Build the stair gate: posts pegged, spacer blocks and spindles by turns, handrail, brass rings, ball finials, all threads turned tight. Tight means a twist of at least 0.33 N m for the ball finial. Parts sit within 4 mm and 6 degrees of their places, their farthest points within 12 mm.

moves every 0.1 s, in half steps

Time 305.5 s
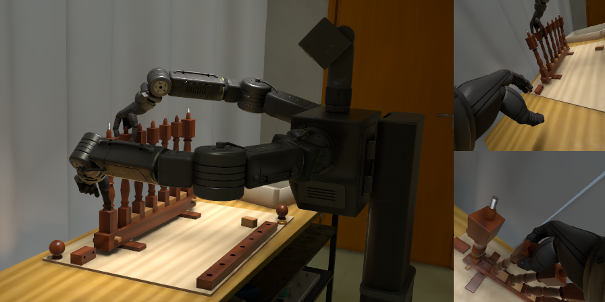C511 R427578696497600492407500537030t513516605i520558606m506559605r491536547l482535543e524542709 L435594583517592536548524415054t513494605i520428606m505428605r492466555l482467550e503559513

R510450498505500515500t500498500i500503500m500503500
R514422497509500523500t500493500i500509500m500508500r500500501l500499503e524458517
R519408494510500527500t500489500i500513500m500513500r500498505
R548424483509500521500t500491500r500499504l500498505
R581454470505498515500l500500503
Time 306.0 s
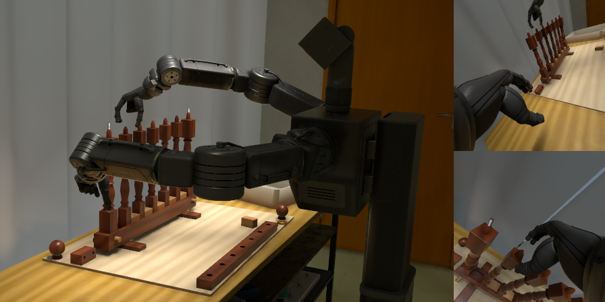C511 R429565695484599497408486536051t513507605i521571606m506571605r491534551l481534546e529535713 L435594583517592536548524415054t513494605i520428606m505428605r492466555l482467550e503559513

R613482463504498509500r500500502l500500503
R630502466501494506500i499500500l501500501e579474571
R631524490501486506500r500500502l501500501
R625544518501478504500t500501500l501500501
R614564545501470504500r500500502
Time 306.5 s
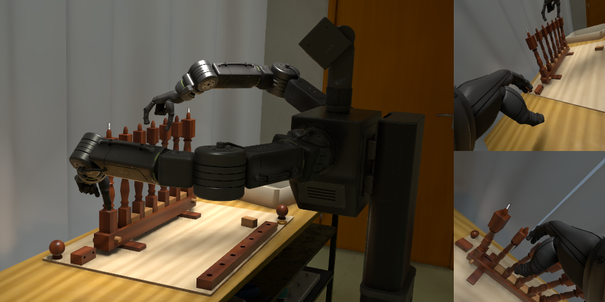C511 R453566691477597499407479529055t513505605i520572606m506573605r491535553l482533549e546531728 L435594583517592536548524415054t513494605i520428606m505428605r492466555l482467550e502559513

R604578565501466504500l500500501
R596584575501464504500
R595584578501462504500e622566570
R593584578501462504500r500499501
R593584578501462504500
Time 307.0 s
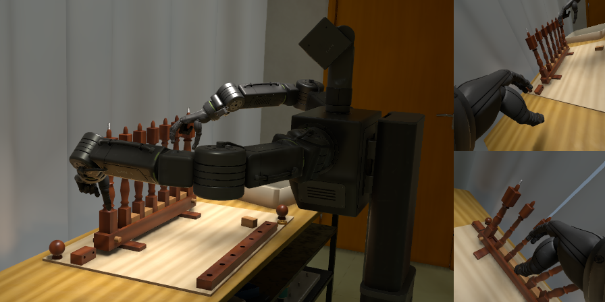C511 R472582706475597494403475504054t513506605i520572606m506573605r491534555l482533550e569544744 L435594583517592536548524415054t513494605i520428606m505428605r492466555l482467550e502559513

R593584578499462504500
R591584578499462506500
R591582580501462506500
R589582579501464506500
R589582579501464506500
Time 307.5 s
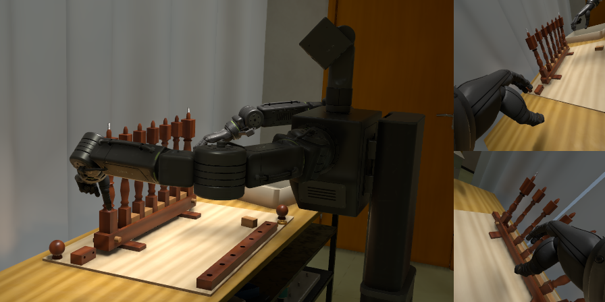C511 R490599721474596487406472479054t513506605i520572606m506573605r491533556l482533550e593556749 L435593583517592536548524415054t513494605i520428606m505428605r492466555l482467550e502559513

R589582579501464506500
R589582579502462508500
R589580579502462508500
R588580577502460508500
R588580577502462508500
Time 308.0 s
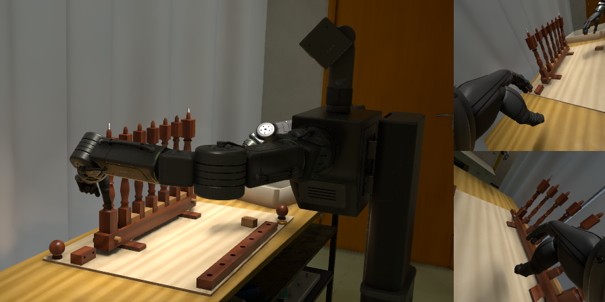C511 R508616736474595481416468456054t513506605i520572606m506573605r491533556l482533550e607563747 L435593583517592536548524415054t513494605i520428606m505428605r492466555l482467550e502559513

R588580577502462508500
R588580577502462508500
R586582577504462507500
R583584572503464505500
R568590559503470503500
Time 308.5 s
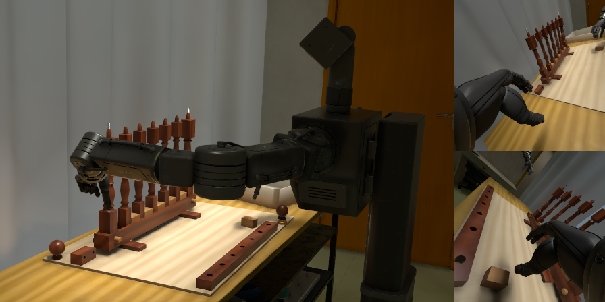C511 R525633751475594476431465437054t513506605i520572606m506573605r491533556l482533550e607565747 L435593583517592536548524415054t513494605i520428606m505428605r492466555l482467550e502559513

R548592541503478503500
R527584523
R514572509
R506546501
R504524499
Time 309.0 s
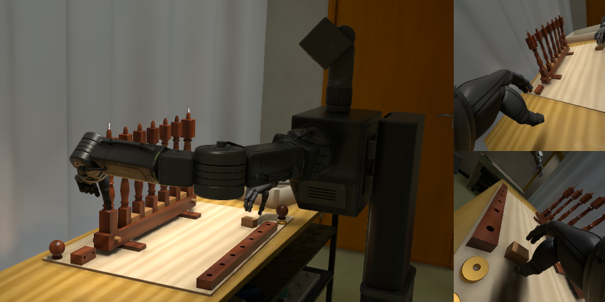C511 R530647755476594474436465431054t513506605i520572606m506573605r491533556l482533550e600572747 L435593583517592536548524415054t513494605i520428606m505428605r492466555l482467550e502559513

R502508498500500500500
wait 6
R500498498
hold
hold
hold
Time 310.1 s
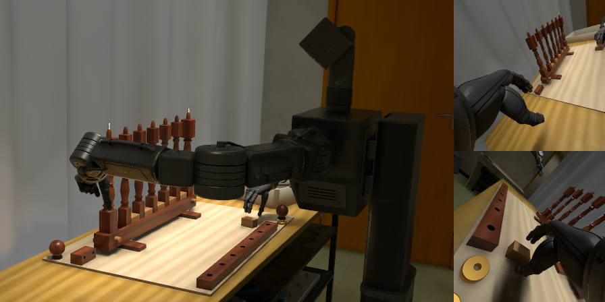C511 R529648755476594474436465431054t513506605i520572606m506573605r491533556l482533550e600573747 L435593583517592536548524415054t513494605i520428606m505428605r492466555l482467550e502559513

Rt501504500i498507500m498494500
Rt502517500i498508500m497490501
Rt503524500i498510499m498487498
Ri500509499m500485496
Rt501511499i500508498m501485495
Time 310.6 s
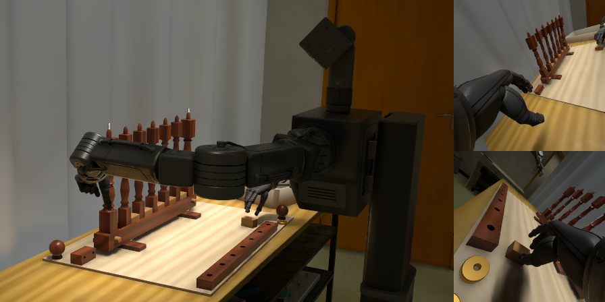C511 R529648755476594474436465431030t515528605i518585605m504557603r491533556l482533550e600573747 L435593583517592536548524415054t513494605i520428606m505428605r492466555l482467550e502559513

Ri500506499m501486494
Ri500506498m500487493
Rm500488492
Ri500504498m500489491
Rm500489490
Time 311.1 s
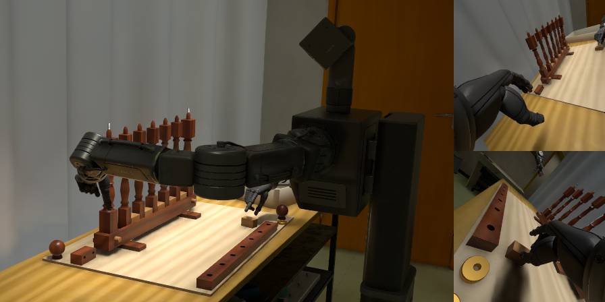C511 R529648755476594474436465432021t515530604i518590604m504537591r491533556l482533550e600573747 L435593583517592536548524415054t513494605i520428606m505428605r492466555l482467550e502559513

Rm500490490
Rm500491489
Rm500493489
Rm500493489
R502502500m500496490
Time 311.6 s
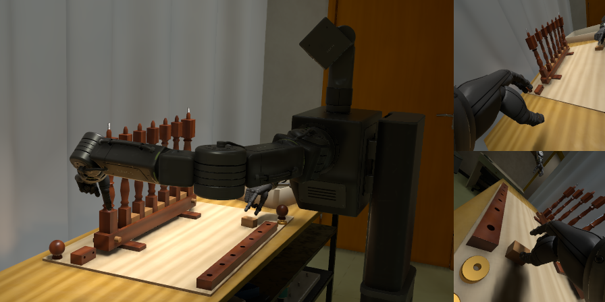C511 R529648755476594474436465432015t515530604i518591604m504524575r491533556l482533550e600573747 L435593583517592536548524415054t513494605i520428606m505428605r492466555l482467550e502559513

R502510500502498498500m500498492
R502520500m500500494e491518498
R502528498m501501495e491526496
R502534498m501502495
R502536500m500502496
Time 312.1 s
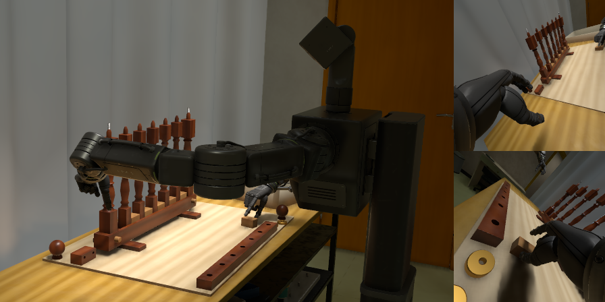C511 R529652755477594475436466431015t515530604i518591603m505524566r491533556l482533550e598576747 L435593583517592536548524415054t513494605i520428606m505428605r492466555l482467550e502558513

R502530500m500502496
Rm500502496
Rm500502496
Rm500502496
Rm500503496
Rm500503497
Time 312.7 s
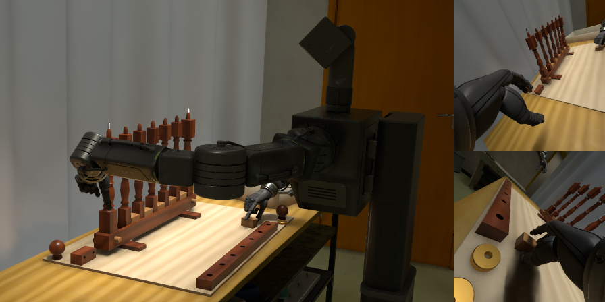C511 R529656755477594475436466431017t515530604i518591603m505529559r491533556l482533550e597579747 L435593583517592536548524415054t513494605i520428606m505428605r492466555l482467550e502558513

Rt501509498i500495502m500503497
Rt502512496i501497501m500503497
Rt501511497i501487504m500503497
hold
Ri500492502
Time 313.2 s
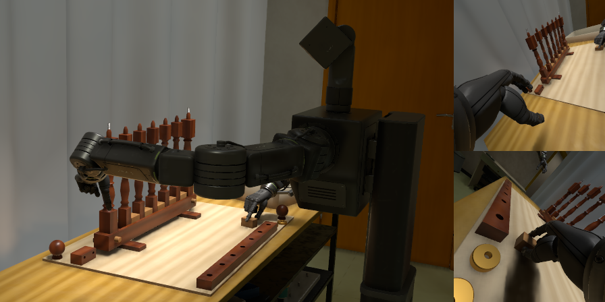C511 R529656755477594475436466431006t517540602i519582606m505533554r491533556l482533550e597578747 L435593583517592536548524415054t513494605i520428606m505428605r492466555l482467550e502558513

Rt500505498i500492502
Rt500508496i500492502
Rt499509495
Rt499509495
Rt498510494
Rt499512493
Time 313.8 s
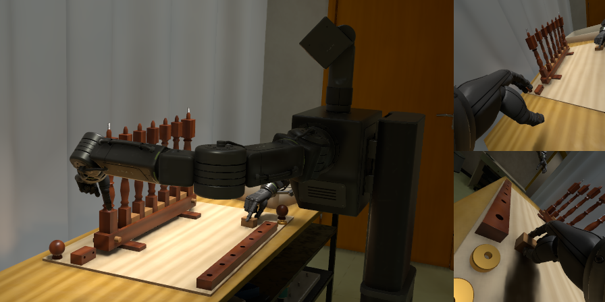C511 R529656755477594475436466431004t514541601i519582607m505534554r491533556l482533550e597578747 L435593583517592536548524415054t513494605i520428606m505428605r492466555l482467550e502558513

hold
hold
R502472498e518492500
R500442498
R494406491500504500500
